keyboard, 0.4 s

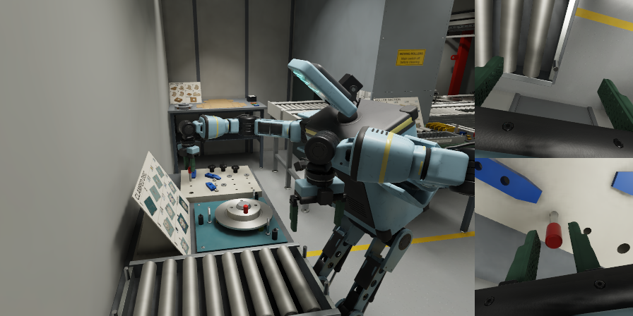R -246 551 1378, 0 100 1, 76 0 -65, 34. L 200 423 663, 0 100 0, 98 0 18, 110. Base. Camera 622, 0 34 94, 100 1 0

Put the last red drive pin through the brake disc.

R> f3
